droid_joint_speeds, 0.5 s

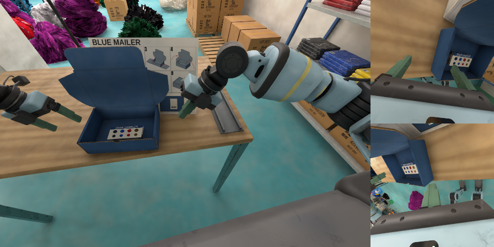R joints 108 41 -73 106 95 -69 70, 520 -82 139, 8 55 -83, -13 -82 -56, 0. L joints 104 52 -66 82 94 -84 21, 602 309 103, 11 -36 -93, -14 -93 34, 100. Torso joints 356. Base. Head -13 50. Camera 207 -18 473, 63 -15 -77, -23 -97 0

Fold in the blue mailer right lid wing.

[-0.04, 0.00, -0.02, 0.01, -0.72, 0.29, 1.08, 1.00, -0.17, 0.03, -0.01, 0.03, -0.06, 0.15, -0.04, 0.09, 0.000, 0.000, 0.000, 0.000, 0.00, 0.00]
